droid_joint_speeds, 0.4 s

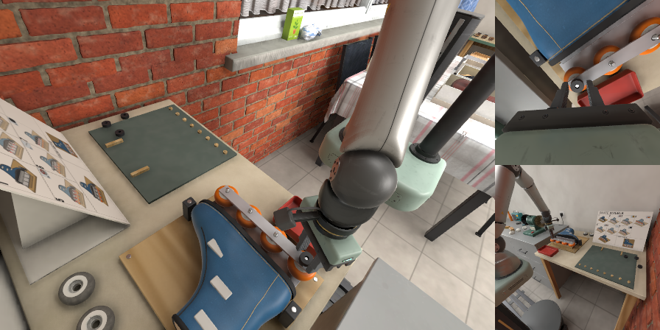R joints 10 30 25 116 -20 38 -123, 485 82 99, 0 0 -100, -49 -87 0, 35. Torso joints 523. Base. Camera 761 102 526, -59 -43 -69, -69 71 14

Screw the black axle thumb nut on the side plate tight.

[0.34, 0.11, 0.43, 0.00, -0.35, 0.08, -1.38, 0.69, 0.000, 0.000, 0.000, 0.000]
